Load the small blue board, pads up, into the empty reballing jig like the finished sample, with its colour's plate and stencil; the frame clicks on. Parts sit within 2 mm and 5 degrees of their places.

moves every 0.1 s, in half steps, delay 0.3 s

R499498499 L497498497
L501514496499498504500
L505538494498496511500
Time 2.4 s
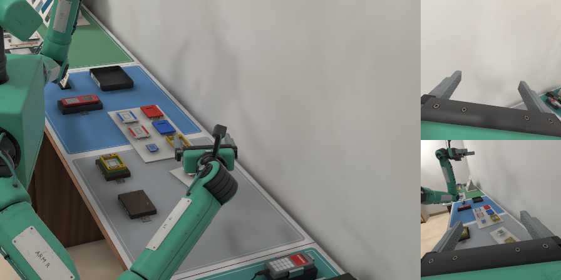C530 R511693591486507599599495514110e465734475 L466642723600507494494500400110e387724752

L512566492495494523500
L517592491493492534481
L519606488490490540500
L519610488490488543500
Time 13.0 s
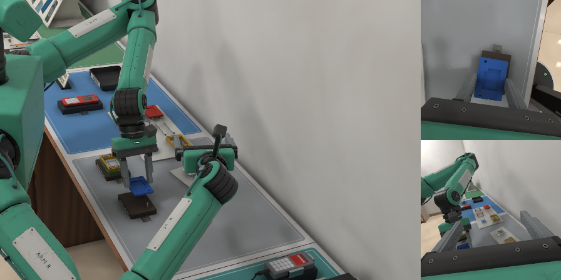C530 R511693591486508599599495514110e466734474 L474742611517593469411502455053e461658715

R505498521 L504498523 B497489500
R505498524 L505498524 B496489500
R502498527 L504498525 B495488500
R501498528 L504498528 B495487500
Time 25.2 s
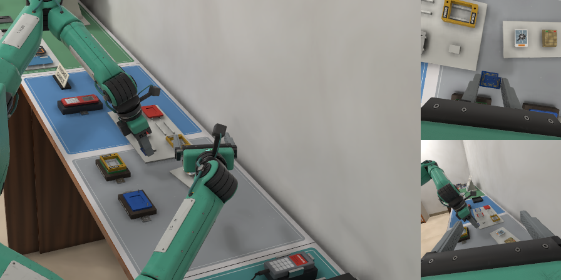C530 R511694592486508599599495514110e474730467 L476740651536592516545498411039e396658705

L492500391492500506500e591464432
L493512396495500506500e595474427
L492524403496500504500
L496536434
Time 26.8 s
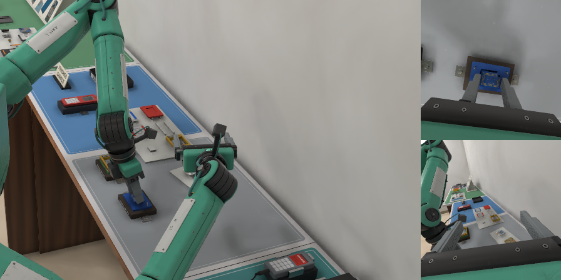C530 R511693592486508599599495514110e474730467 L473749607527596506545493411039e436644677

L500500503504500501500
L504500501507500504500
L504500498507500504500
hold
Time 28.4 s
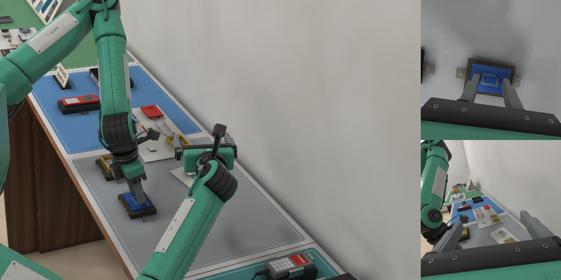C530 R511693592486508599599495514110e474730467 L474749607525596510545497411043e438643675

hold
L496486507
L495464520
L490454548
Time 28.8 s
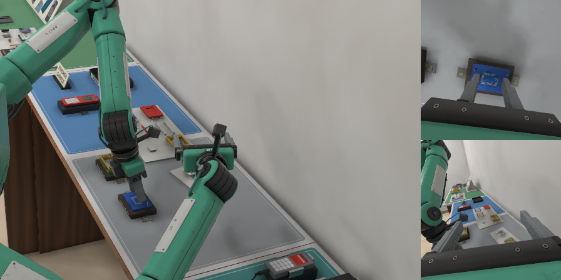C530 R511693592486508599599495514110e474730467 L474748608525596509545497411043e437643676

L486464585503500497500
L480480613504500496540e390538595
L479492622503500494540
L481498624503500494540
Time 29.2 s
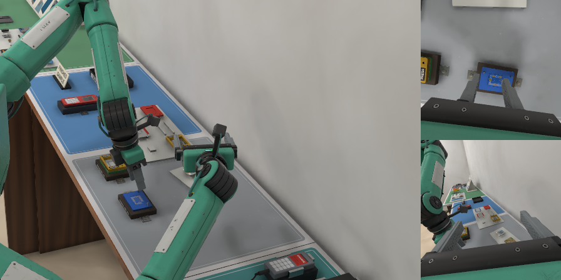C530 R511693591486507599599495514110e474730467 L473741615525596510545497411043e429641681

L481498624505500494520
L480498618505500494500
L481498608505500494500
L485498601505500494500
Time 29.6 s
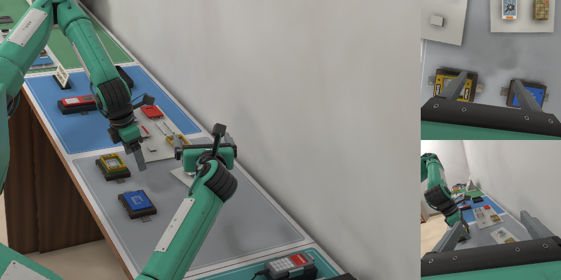C530 R511693592486508599599495514110e474730467 L469740641529595511545497411090e403652701

L488498595507500495500e417684516
L488500592506500497500e429678497
L485498598504500496500e434648480
L482498611505500494500
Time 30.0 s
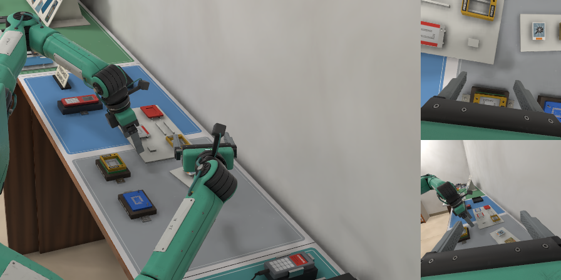C530 R511693592486508599599495514110e474730467 L466739664533593514544497410090e377681713

L479498622508498494500
L481498627507498495500
L481496630505498494500
L479498628505498494500
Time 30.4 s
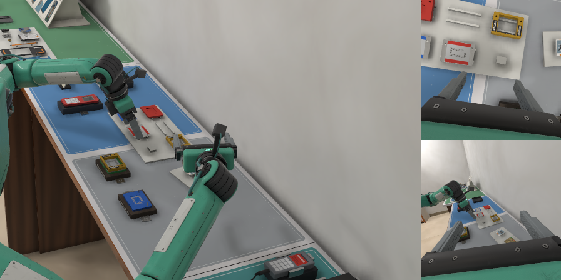C530 R511693592486508599599495514110e474730466 L463740685536592515543498410090e362715709

L478502627507498495500
L481508624506500497500e481510491
L484522608e486504495
L487536570e487508493
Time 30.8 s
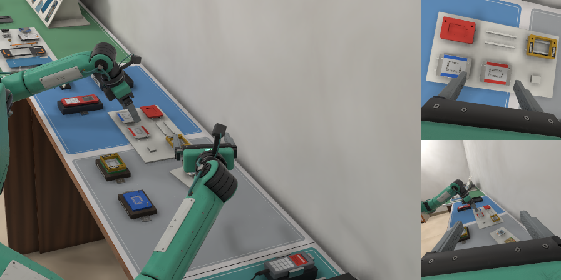C530 R511693592486508599599495514110e474730467 L459740711540590518544499410090e353730703

L491538536e490510493
L496520513503498500500
hold
hold
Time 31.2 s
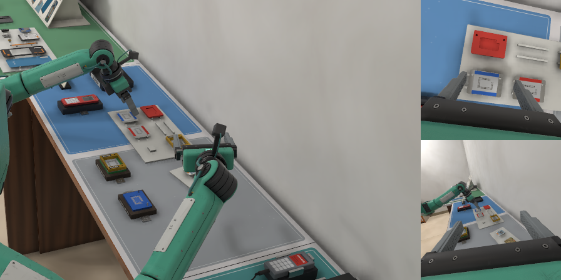C530 R511694592486508599599495514110e474730467 L456747730540590519544499410090e350733700

hold
L496510499501498499500
L491522497
L493524496
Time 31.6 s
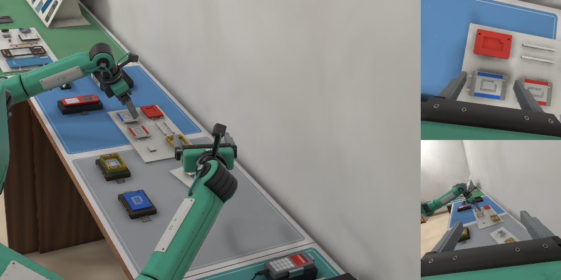C530 R511693592486508599599495514110e474730467 L456748731540589520544500410090e349733700

L497516497
L499506499
hold
hold
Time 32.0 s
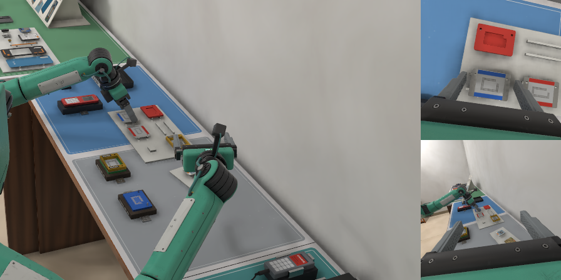C530 R511693592486508599599495514110e474730467 L455752731540589521545500411090e348735698

L497498497500500500484
hold
hold
hold
L499496499
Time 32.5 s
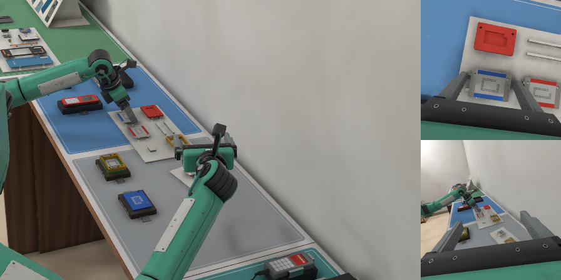C530 R511693592486508599599495514110e474730467 L455753731540589521545500411085e348736698

L499490499
L499480499
L500468497
L500462497
L499472499
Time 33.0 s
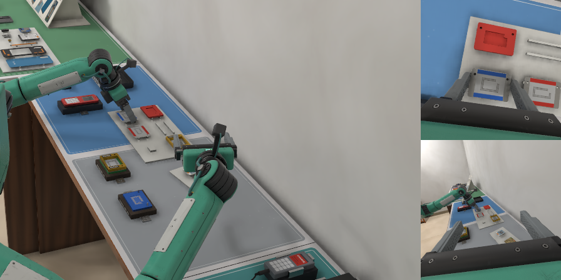C530 R511693592486508599599495514110e474730467 L455752731540589521545500411077e348736698

hold
hold
hold
L502476480
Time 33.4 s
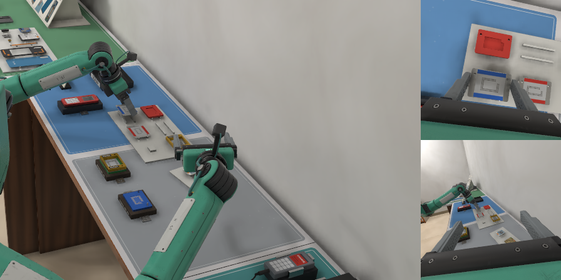C530 R511693592486508599599495514110e474730467 L455747731540589521545500411077e349734700

L507456457
L516458427
L520476404
L523488390
L521494389
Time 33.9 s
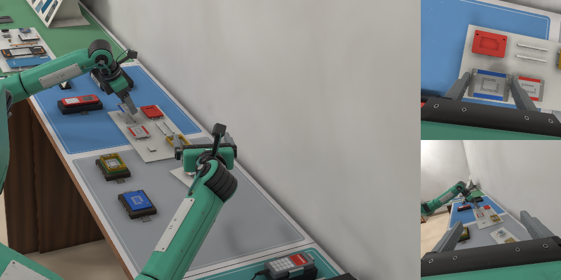C530 R511693592486508599599495514110e474730467 L456743727541589521545500411077e350732701

L521498386e528464520
L521498386e534450526
L521496386497502500500e544436530
L520498387e548418534
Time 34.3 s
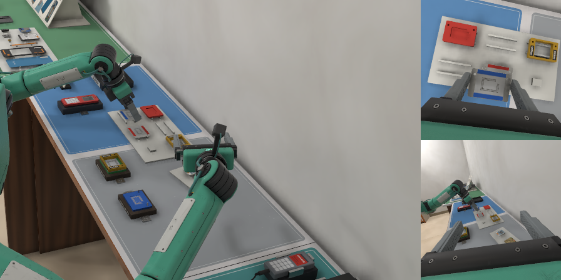C530 R511693592486508599599495514110e474730467 L461740706540589521545501411077e354729703

L519498392e558386535
L515496396
L512496405
L510496416e582314497
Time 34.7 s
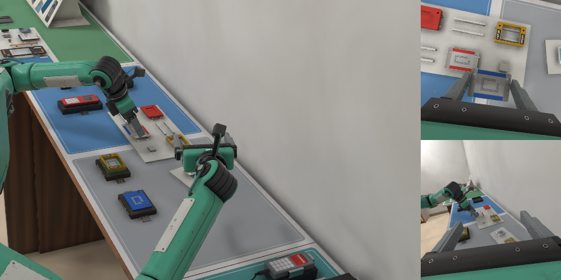C530 R511693592486508599599495514110e474730467 L466740683541589520545500411077e362716709

L508498418497500500500e590338480
L512498405497500500500e613358463
L514496393e632374446
L516496386
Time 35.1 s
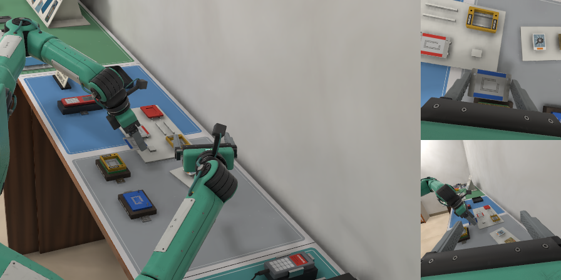C530 R511693592486508599599495514110e474730467 L469740663541589521545500410077e377681713

L514498385
L514498385
L511502385
L511512388
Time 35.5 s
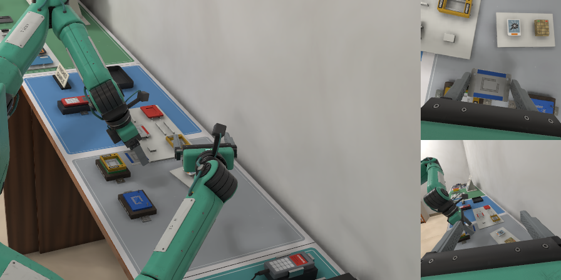C530 R511694592486508599599495514110e474730467 L472740642541589520545500411077e402654702

L510522398
L506534429
L500540465
L500526489
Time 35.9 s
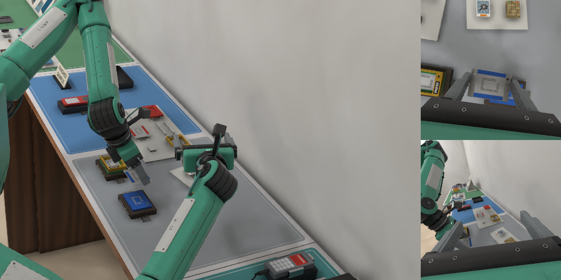C530 R511693592486508599599495514110e474730467 L475741618541589520544499410077e429643683

hold
L500498500500500500500
hold
hold
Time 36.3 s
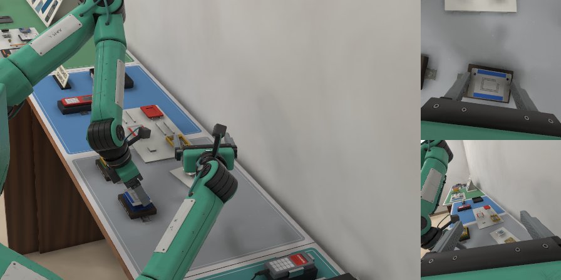C530 R511693592486508599599495514110e474730467 L476748608541589519544499410077e442645672

L497500500
L497502500
L497502500500500503500
L499502499
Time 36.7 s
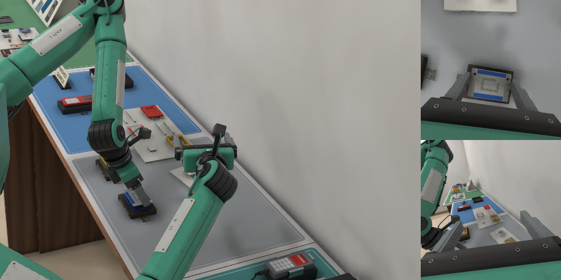C530 R511693592486508599599495514110e474730467 L476748608541589519544499410077e442645672

L499504499500500500500
L499508499
hold
hold
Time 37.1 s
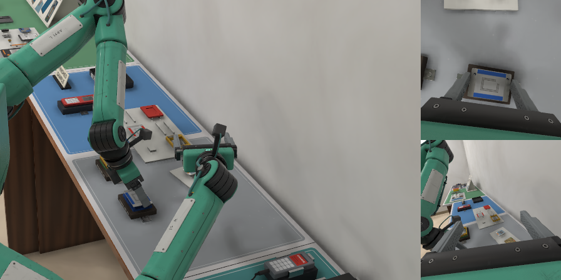C530 R511693592486508599599495514110e474730467 L476749608540590519544500410077e442645672

hold
hold
L499500499500500500508
hold
hold
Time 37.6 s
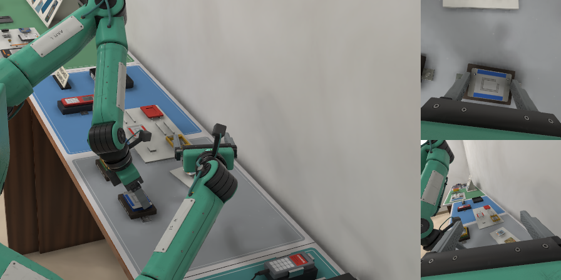C530 R511693592486508599599495514110e474730467 L476750608540590519544499410077e443646672

L497498500
L497492500
L499482499
L500468508
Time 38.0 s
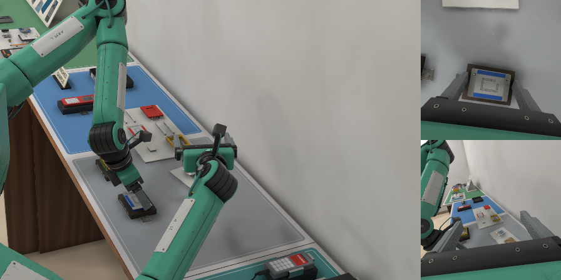C530 R511693592486508599599495514110e474730467 L476751608540590519544499410085e443646672

L505452524
L515450555
L523466590
L528484614501500499506
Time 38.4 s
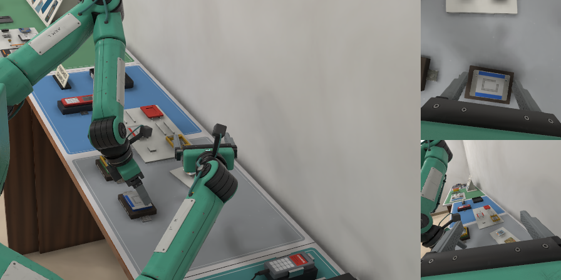C530 R511693591486507599599495514110e474730467 L476746610540590519544500410085e440644673

L530494618e410544583
L533496618
L531498619
L531498619
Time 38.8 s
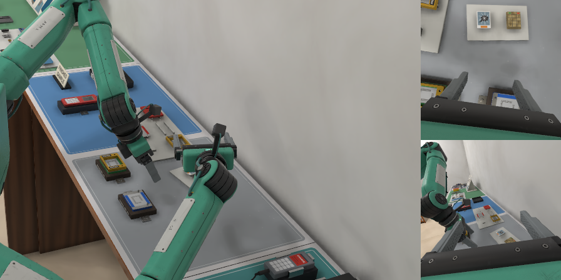C530 R511693592486508599599495514110e474730467 L481740629540590519544500410091e423644688

L531498619
L533498618
L533498618501498499500
L531500616
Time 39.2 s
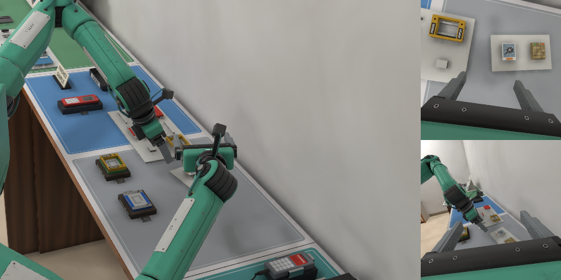C530 R511693592486508599599495514110e474730467 L488740655540590519544500410091e404655702

L533506615e474536517
L525520597501500499500e490530510
L515534563
L507528528
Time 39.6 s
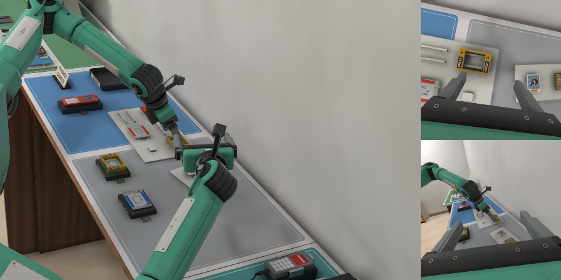C530 R511693592486508599599495514110e474730467 L495740680540589520545500411091e393663707

L500514508
hold
hold
hold
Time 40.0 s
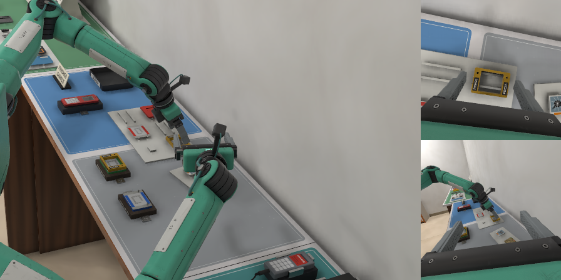C530 R511694592486508599599495514110e474730466 L499747692540589520545500411091e392668709

L503510494
L505524491
L503524494
L500514497
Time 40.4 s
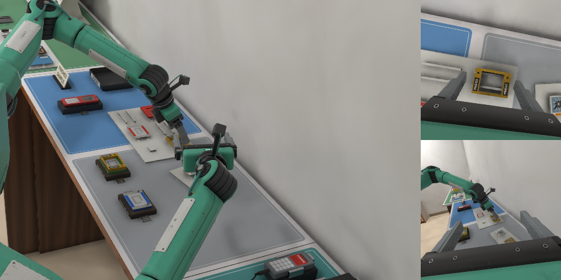C530 R511693592486508599599495514110e474730466 L499747692541589520545500411091e392668709

hold
hold
L497496497501500499475
hold
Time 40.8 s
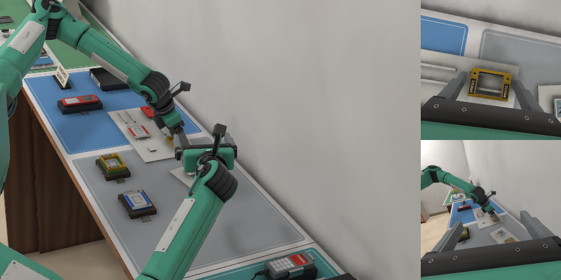C530 R511693592486508599599495514110e474730466 L499752691540589520545500411091e395668708

hold
L499498499
L499496499
L499490499
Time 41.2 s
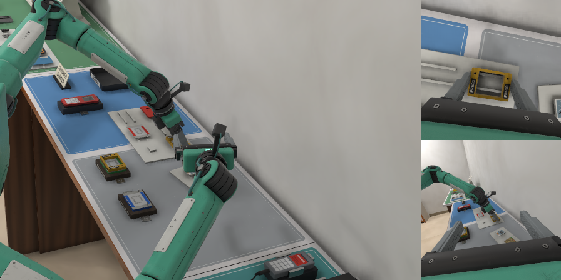C530 R511693592486508599599495514110e474730466 L499751691541589521545500411077e395668709

L499480499
L497468497
L497464497
L499474499
L499488499
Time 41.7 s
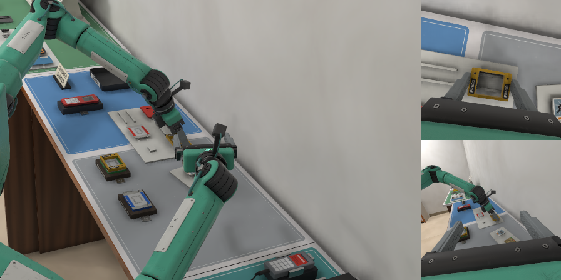C530 R511694592486508599599495514110e474730466 L499749691541589520545500411077e394668709

hold
hold
L492478479
L486462457
L479466429
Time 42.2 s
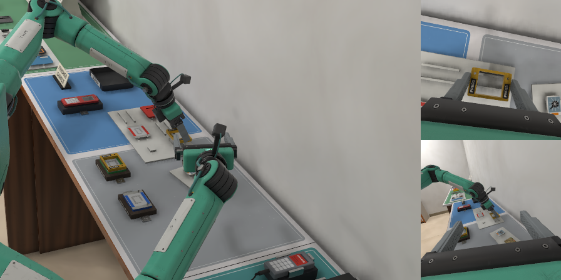C530 R511693592486508599599495514110e474730466 L499745691541589520545500411077e393667709

L471480408499500501500e522476488
L468492396e531474485
L465498394e539470482
L466498395e547464476
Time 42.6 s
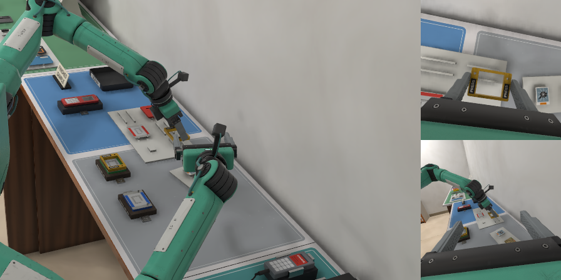C530 R511693592486508599599495514110e474730466 L497740683541589521545500411077e393664708

L466496395e557460468
L468496394499502501500e561458464
L468496394e566458458
L466498395499500501500e572460452
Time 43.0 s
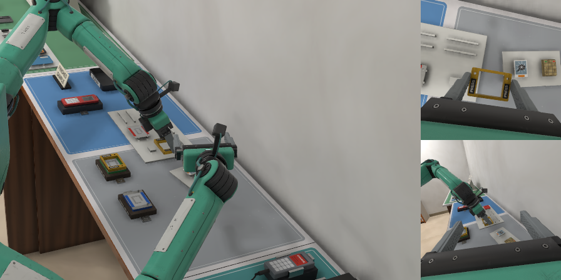C530 R511693592486508599599495514110e474730467 L491740662541589520545500411077e399658705

L468498396e576462445
L468498396e580464438
L468500396e582468429
L468508399499500501500e585474420
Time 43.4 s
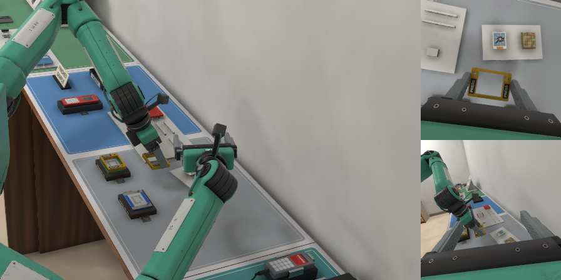C530 R511693592486508599599495514110e474730467 L484739640540589520545500410077e412649696

L471520408e583488422
L478530433e571506441
L487534464e551532471
L495522487e525530496
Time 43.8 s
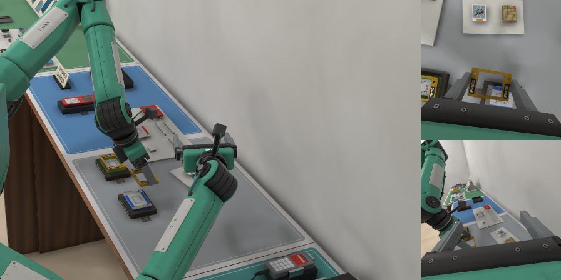C530 R511694592486508599599495514110e474730467 L478740618540590520545500411077e429642682

L499510499500500500500e509516503
hold
hold
L500496497
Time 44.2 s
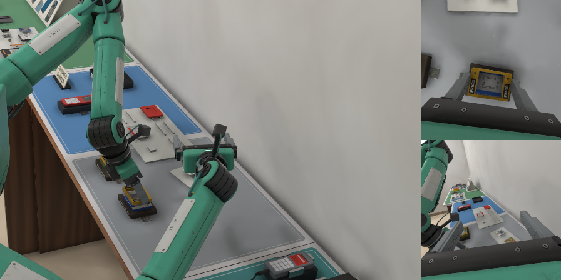C530 R511694592486508599599495514110e474730467 L475747609539590519545499411077e440645674

L501498496
L500500497
L499504499
L499506499
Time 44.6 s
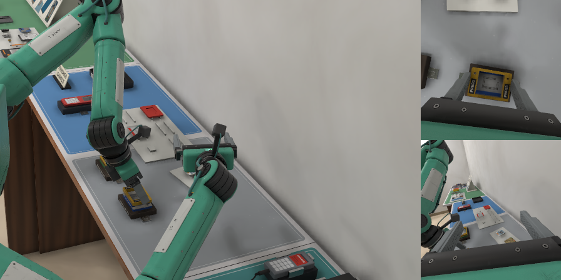C530 R511693592486508599599495514110e474730467 L475747609539590519545499410077e440646674

L499508499
hold
hold
hold
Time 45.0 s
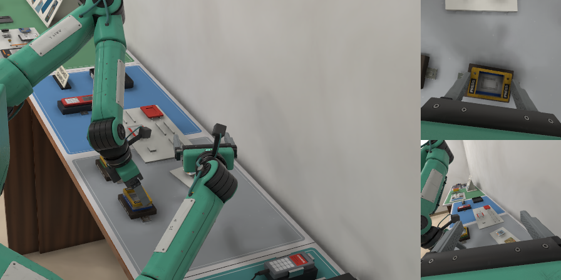C530 R511693592486508599599495514110e474730467 L475748608540590519545499410077e441646673

L499508499
L500516500
L501522501
L503530503
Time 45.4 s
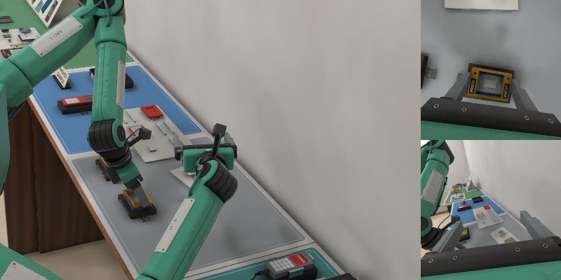C530 R511693592486508599599495514110e474730467 L475749608539590519545499410077e442647673

hold
hold
L501518501
L500510500
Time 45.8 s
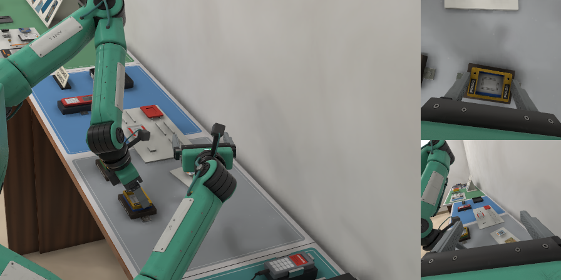C530 R510693591486507599599495514110e474730467 L475750608541589520545500410077e443647673

L500506500
L499502499
hold
hold
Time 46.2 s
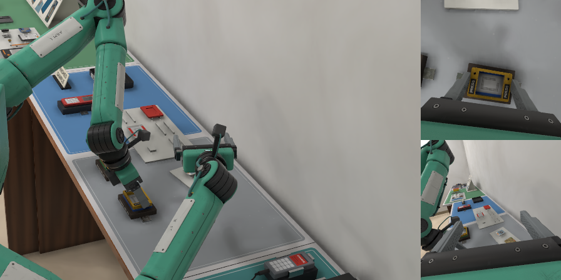C530 R511694592486508599599495514110e474730467 L475750608540589520545500410077e443647673

L499498499
L499494499
hold
hold
L499496499
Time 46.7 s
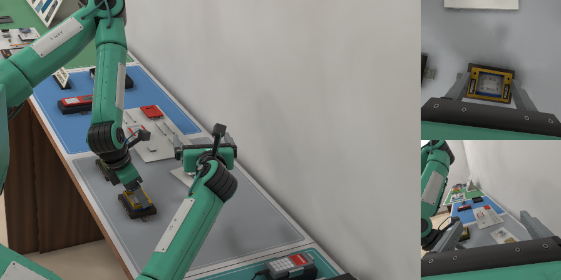C530 R511693592486508599599495514110e474730467 L475750608540589520545500410077e442647673

L499496499500500500510
L499496499500500500508
hold
hold
